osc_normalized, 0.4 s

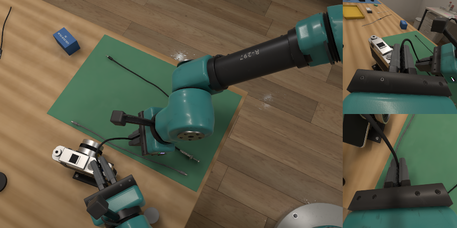R 849 -67 46, 57 19 -80, 43 -90 10, 3. L 880 29 133, 73 -68 -7, -68 -73 -1, 5. Camera 710 102 712, 12 -36 -93, -95 -32 0

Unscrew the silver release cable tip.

[0.000, 0.002, 0.000, 0.000, 0.000, 0.001, 1.00, -0.002, -0.006, 0.000, 0.005, 0.002, 0.507, 1.00]
